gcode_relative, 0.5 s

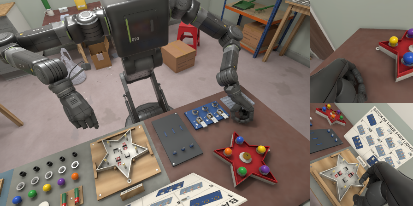R 397 -329 952, 0 0 -100, 94 34 0, 17, tips 15 24 124, 15 69 125, 7 43 74, -10 40 66, -21 39 60. L 547 277 785, 30 -29 -91, -70 -71 0, 0, tips 18 -38 107, 19 -55 108, 6 -43 74, -10 -40 66, -21 -39 59. Base. Camera 817 -205 1420, -65 20 -74, 37 93 -8

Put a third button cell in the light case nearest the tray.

T2 G91 G1 X0.3 Y-0.4 Z7.7
T2 M100 (thumb) -0.2 -0.6 -1.2
T2 M100 (index) -0.3 0.1 -1.3
T2 M100 (middle) 0.1 0.0 -4.1
T2 M100 (ring) 0.1 -0.2 -3.8
T2 M100 (little) 0.3 0.4 -2.8
